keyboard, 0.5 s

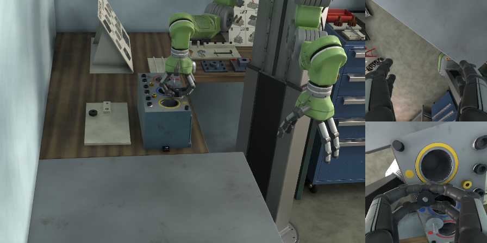R 31 859 1637, -1 100 0, -100 0 7, 13, tips 18 -15 131, 18 14 131, -18 15 131, -18 -14 131. L 369 726 1147, 0 100 0, -68 0 74, 126, tips 18 74 147, 18 -74 147, -18 -74 147, -18 74 147. Base. Camera 1017, 3 51 86, 100 -6 0

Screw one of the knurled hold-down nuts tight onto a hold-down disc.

R> e35 x6 thumb 0 3 -2 index 0 -7 -2 middle 0 -6 -2 ring 0 7 -4
